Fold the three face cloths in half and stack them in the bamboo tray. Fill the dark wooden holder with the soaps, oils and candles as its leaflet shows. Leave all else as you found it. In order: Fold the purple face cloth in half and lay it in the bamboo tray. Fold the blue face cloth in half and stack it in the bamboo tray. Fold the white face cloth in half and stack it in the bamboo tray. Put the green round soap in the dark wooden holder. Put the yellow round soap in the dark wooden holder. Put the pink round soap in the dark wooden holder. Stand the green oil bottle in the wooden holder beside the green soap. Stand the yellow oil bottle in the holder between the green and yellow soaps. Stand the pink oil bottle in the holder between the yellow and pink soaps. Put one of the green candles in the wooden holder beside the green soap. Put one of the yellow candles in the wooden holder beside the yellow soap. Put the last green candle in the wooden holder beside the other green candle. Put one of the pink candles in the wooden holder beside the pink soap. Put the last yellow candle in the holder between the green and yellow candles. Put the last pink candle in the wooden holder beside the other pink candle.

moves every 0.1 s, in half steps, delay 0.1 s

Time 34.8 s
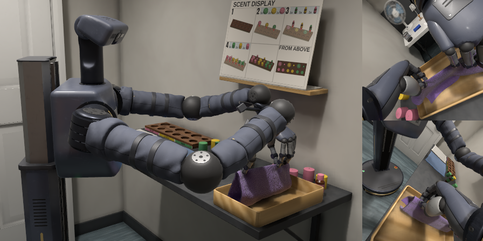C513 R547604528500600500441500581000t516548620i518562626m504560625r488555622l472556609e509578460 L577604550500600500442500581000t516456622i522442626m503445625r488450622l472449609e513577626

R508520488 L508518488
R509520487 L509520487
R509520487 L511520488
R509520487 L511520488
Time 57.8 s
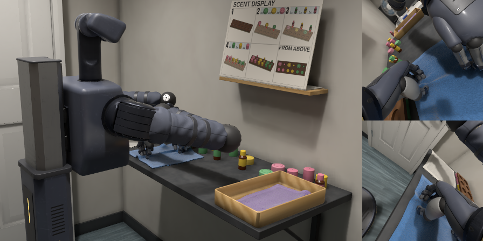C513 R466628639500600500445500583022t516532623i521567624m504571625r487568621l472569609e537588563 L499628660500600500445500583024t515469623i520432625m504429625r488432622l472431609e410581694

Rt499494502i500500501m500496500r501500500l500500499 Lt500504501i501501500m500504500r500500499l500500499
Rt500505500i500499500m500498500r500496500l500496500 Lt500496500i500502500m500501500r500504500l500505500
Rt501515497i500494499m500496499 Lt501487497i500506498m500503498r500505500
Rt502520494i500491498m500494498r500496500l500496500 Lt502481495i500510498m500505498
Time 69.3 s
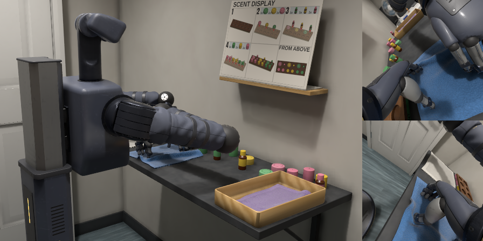C513 R465628641499600501445498583053t515511624i521580625m504579625r487578622l472580609e536589564 L497628662501600499445501583094t515509624i521401626m504398625r487398622l472400605e408582694

R500476500t501515499i500494500m500496500 L498478499t500480503i500503501m499505501
R500480500t501524497i500489499m500493499 L500480500t501473502i500509502m500508501
R500486500t500503500i500498500m500499500r500501500l500501500 L502486501t500507499i500497499m499500500r500499500l500499500
Rt499492501i500503500m500503500r500505500l500505500 Lt500506499i500498499m500501499r500502500l500501501
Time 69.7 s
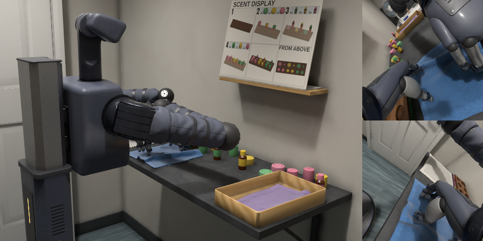C513 R465623641499600501445498583033t516526623i521573625m504575625r487575622l472577609e537586565 L497623662501600499445501583065t516485628i521407628m504404626r487402622l472402606e408580695

Lt499520497i500493498m500496499r500497500l500498499
Rr500503500
Lr500497500
R502500497t501501500i500499500m500499500r500499500l500499500 L501500496t500499499i500496498m500503500r500504500l500502501
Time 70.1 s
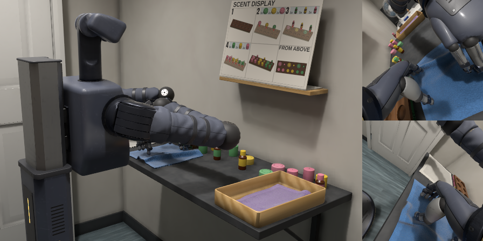C513 R465623641499600501445498583049t514515624i521578625m504579625r487579622l472582609e537586565 L497623662501600499445501583087t515504625i521405627m504400625r487400622l472401605e408580695

R507498490 L504498491m500504500r500504500
R512496486t501504500m500500501r500498500l500497500 L508496484i500503498m500505500r500505500l500504502
R517496482500498500500t500510499i500496500m500499500r500498500 L511496481500498500500t500496500m500505500r500505500l500504502
R519496479t500502500i500499500r500497500l501497500 L511496476t500495500i501504498m500505500r500505500l500504502
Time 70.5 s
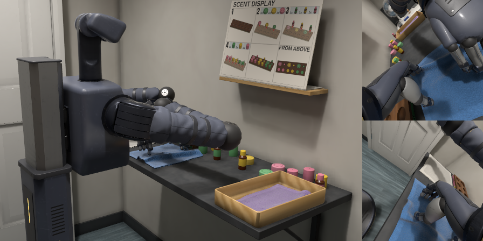C513 R467622638499600501444498583046t515517624i521577625m504579625r487578622l472580609e538586562 L498622660500600499445501583081t515502624i520407627m504405625r487404622l472404606e410580694

R521494476500498500500t500509499i500495500m500496500 L512494475500498500500m500505500r500505500l500504502e513494499
R524494475t500498500i500499500r500497500l500498500 L514494473t500490500i500504500m500505500r500505500l500504502e516494498
R524494472500498500500t500504500i500498500m500499500 L515494471500498500500t500496500i500505500m500505500r500505500l501505501e518494498
R524494472t500509498i500495499m500498499r500498500l500498500 L516494472t500489500i500512500m500511500r500511500l500510501
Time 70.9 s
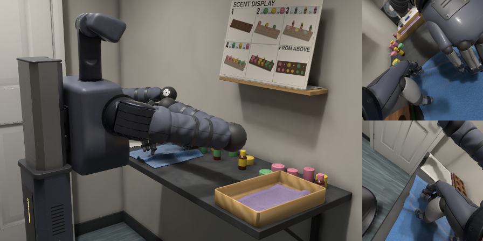C513 R471621633499600502443498582036t515523624i521573625m504575625r488575622l472577609e542585555 L501621654500600499443501582069t515494625i521410625m504411625r487411622l472409609e414579694

R524494475498498499500t500501500i500499500m500499500 L516494472500498500500t500496500i500503500m500502500r500506500l500505500
R521496476498498499500t500505499i500496500m500496500r500498500l500497500 L514494473t501483499i500508500m500504500r500505500l500504500
R521496476500498500500t500496501i500501500m500501500 L512494475501498498500t500497500i500505500m500505500r500505500l500504500
R519496479t500505500i500497500m500499500r500497500l500497500 L513496477t500491500i500512500m500512500r500511500l500511500
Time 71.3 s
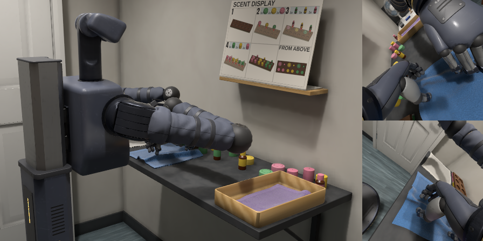C513 R476620627499600501442499582029t515528623i521570625m504573625r488573622l472574609e544584548 L504620648500600499442501582050t515483624i521419625m504417625r487419622l472417609e418578693

R515498481t500496501i500500501m500497500 L512498479t500498500i500505500m500512500r500510500
R513500485t500499501i500497501r500496500l500496500 L511500483t500491500i500505500m500511500r500505500l500509500
R512502486m500495500 L509502487t500497500i500505500m500505500r500505500
R511504488t500503500i500495500m500495500r500495500l500495500 L509504487t500497500m500505500r500505500l500505500
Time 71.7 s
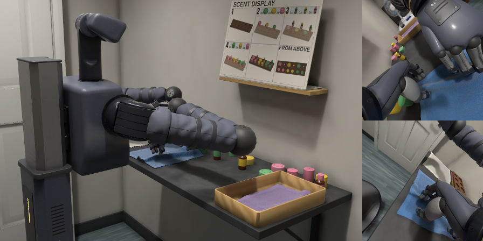C513 R480620623499600502442498581028t515526624i521569626m504570625r488569622l472571609e546584543 L506620644501600500442501581033t515477625i521427625m504431625r487429622l472428609e421579692

R508508488m500495500 L509508487t500496500i500505500m500504500r500505500l500504500
R508510488t500505500i500494500m500495500r500494500l500495500 L510510490i500506500m500505500r500505500l500505500
R507512490t500504500m500495500 L507512493t500495500i500506500m500505500r500505500l500504500
R506512492i500494500m500495500r500494500l500494500 L504512493t500495500i500506500m500505500r500505500l500506500
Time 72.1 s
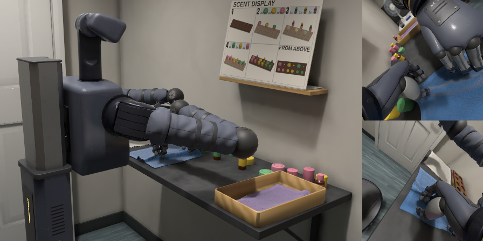C513 R481621621499600501442498581020t515529624i521564626m504565625r488565622l472567609e546585540 L508621641501600500442501581024t515473625i521433626m504435625r487434622l472433609e423579691

R503512495t500504500m500495500 L502510494t500495500i500506500m500505500r500505500
R502510497t500505499i500496499m500499500 L502510497t500495500
R501512498t501514496i499492497m500497499 L501512498t500495499i500503499m500502499r500506500l500505500
R500512500t500502499i500499499m500499500 L500514500t501488496i500507497m500504498r500507500l500506500
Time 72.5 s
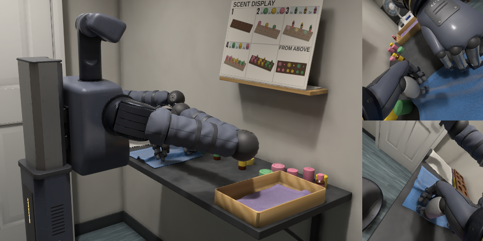C513 R482624620499600501442498581010t515534624i521558626m504560625r488559622l472561609e546586538 L509624640501600500442501581012t515468625i521441626m504441626r487440622l472439609e424581691

R500514500t500507498i500497499m500497499e500500500 L500514500t500499500i500501500m499500500r500500499l501499500
R500514500t499493502i500504501m500501500 L500514500i500499501m500499501r500497500l501497500
R500512500t500501500i500499500m500499500 L500512500r500496500
R500510500t500495502i500504501m500501501 L500510500e500498500
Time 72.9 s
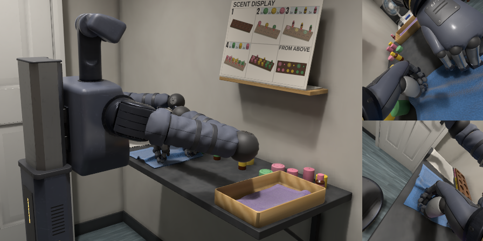C513 R482627620499600501442498581003t515539623i521556624m504558624r488559622l472561609e546587537 L509627640501600500442501581007t515464624i521443625m504442625r487442621l473440609e424583690

R500508500t500497501 L500508500i500499500
L500504500
R502502497 L502504497
R504502493t500497501 L504504493t499500500
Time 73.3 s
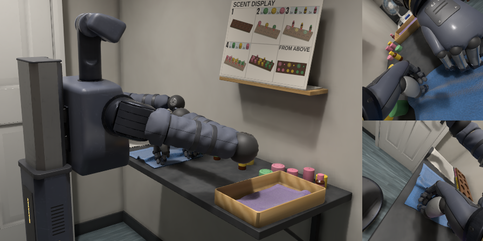C513 R482628620499600501442498581005t515537624i521558625m504558625r488559622l472561609e546587537 L509628640501600500442501581008t515465624i521443625m504442625r487441622l473439610e424582690

R507502490t499496501i500501501 L507502490
R509502487 L509502487i500497501
R513502485t499496501 L511502483m499498501
R514504483 L512502482m499497501
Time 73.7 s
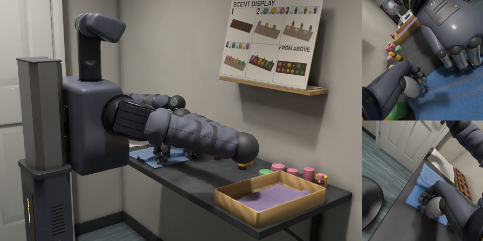C513 R483628618499600502442498581009t515536624i521560626m504559626r488559622l472561609e546587535 L510628639501600500442501581009t515467625i521443625m504443625r487441622l473439610e425582690

R514504483t500497501i500498499 L514502483t500497500i500497501
R511502483i500497499 L513502485t501496499
R510504485t500501500i500495498m500498499 L510504485i500496501
R510502490i500496499 L508504488
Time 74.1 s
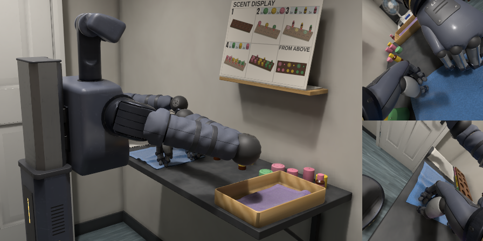C513 R485628615499600502442498581012t515533625i521561626m504560626r488559622l472561609e547587531 L512628636501600500442501581010t514467625i521442625m503441625r487441622l473439610e428583689

R508502491t500502499i500496499 L507502490t501497499m500498500
R504500493m500499500r500501500l500501500 L506500492i501496501m501497500r500499500l500499500
R502494497 L503496495i501496501m501497501
R501488498t500499500i500500499m500500499r500502500l500502500 L501488498t500500499i501495501m501497501r500499500l500498500
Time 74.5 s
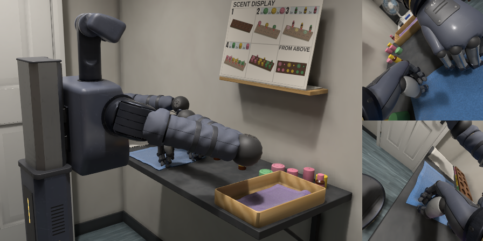C513 R487628613499600501442498581008t515535624i521558625m504559625r488559622l472561609e547586528 L514628634501600500442501581009t515464624i521441625m504440625r487441622l473439610e430583688

R500480500i500501500m500501500r500501500 L498480499t500501500m500499501r500499500
R499478502t500498500i500503500m500502500r500501500 L497478501t500503501i500499500r500499500
R498480503i500503501 L499480502t500503501i499502499m499501499r500499500
R495486504t500497500i500505500m500504500r500503500l501503500 L498486503t500505500i499500499m500499499r500497500l500497500
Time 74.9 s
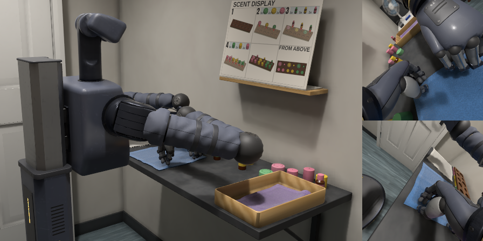C513 R487624613499600501442498581011t515534624i521559625m504560625r488561622l472563609e547584529 L513624634501600500442501581013t515465624i522437626m504438626r487440622l473437610e430581688

R494490506 L496490507
R491494513t500495500i500505500m500505500r500505500l500505500 L490494510t500505500i500496500m500496500r500495500l500495500
R488494518 L486494517
R483496522t501495500i500505500m500505500r500505500l500505500 L484496523t500505500i500496500m500495500r500495500l500496500
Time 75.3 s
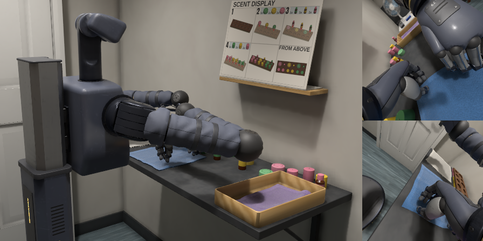C513 R485622616499600501442498581019t514530624i521564625m504564625r488565622l472567609e547584533 L512622636501600500442501581019t515470624i521436625m504436625r487436622l473433610e427580689

R479496527i500503500m500503500 L482496526i500497500e476492510
R478496529t500495500i500505500m500505500r500505500l500505500 L478496529t500505500i500495500m500495500r500495500l500495500e473490511
R477496530m500503500l500503500 L477496530
R477498530t500495500i500505500m500505500r500505500l500504500 L477498530t500505500i500495500m500495500r500495500l500495500
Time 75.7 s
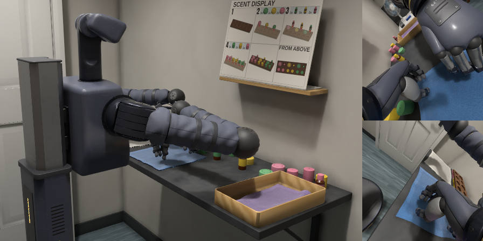C513 R481621621499600501442499581028t515526624i521568625m504568625r488569622l473571609e546584540 L509621641501600500442501581028t515475624i521432625m504432625r487431622l473430610e423579691

R477498530r500503500 L478498529r500497500
R478496529t500495500i500504500m500505500r500504500l500505500 L479496527t500505500i500496500m500495500r500496500l500495500
R480496525m500503500 L482498524i500497500
R484498520t500495500i500504500m500504500r500505500l500505500 L485498519t500505500i500495500m500495500r500495500l500495500
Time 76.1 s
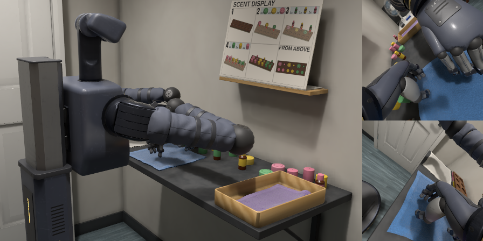C513 R476621628499600501442499581039t515520624i521574625m504574625r487574622l472576610e544584550 L503621648501600500442501581039t515480624i521426625m504426625r487426622l473423610e416579693

R488500514 L488498514m500497500
R493500510 L493500510i500498500
Ri500501500
hold
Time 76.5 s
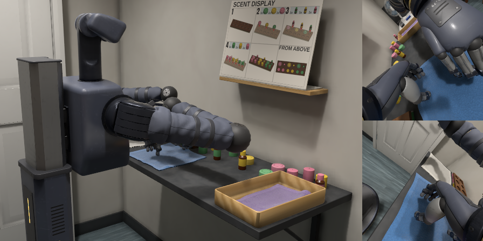C513 R474620631499600501442499581046t515516624i521577625m504577625r487578622l472580610e543584553 L501620651501600500442501581047t515484624i521422625m504422625r487422622l473420610e414579694

hold
R497502501500498500500i500501500m500501500 L498502503i500499500m500499500
R496504502t500499500r500501500l500501500 L497504508500498500500t500501500r500499500l500499500
R492506504500498500500i500501500m500501500 L497506512499496502500
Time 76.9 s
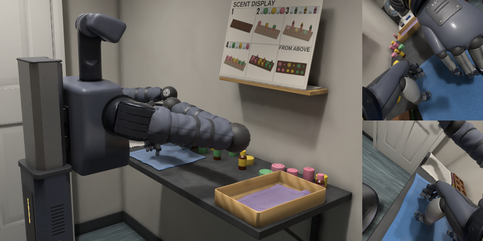C513 R474621631499600501441498581047t515516624i521578625m504578625r487579622l472580610e542585554 L501621652501600500441501581048t515484624i521422625m504422625r487421622l473419610e413579694

R491506506500496500500i500501500m500501500l500502500 L495506514t500501500i500499500m500499500
R490508508t500499500 L495506514500496500500
R490508508500496500500t500499500i500501500m500501500r500501500 L494508515t500501500i500499500m500499500r500499500l500499500
R491508506i500501500m500501500 L494508515500498500500i500499500
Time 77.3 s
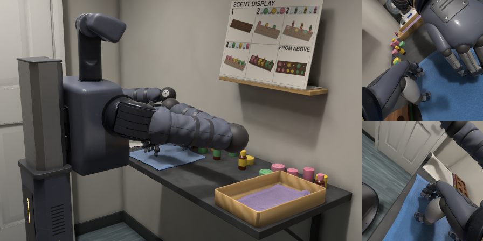C513 R471623633499600501439499579049t515515624i521579625m504579625r487579622l472582610e541586556 L500623655500600499439501579049t515485624i521421625m504421625r487421622l472419610e411580694

R492508504500498500500t500498500i500502500m500501500r500501500 L495508514500496500500t500502500i500499500m500499500r500499500l500499500
R493510503500498500500t500499500i500501500m500501500r500501500 L497510508i500499500
R496510502 L499510504
R499510502 L501510503
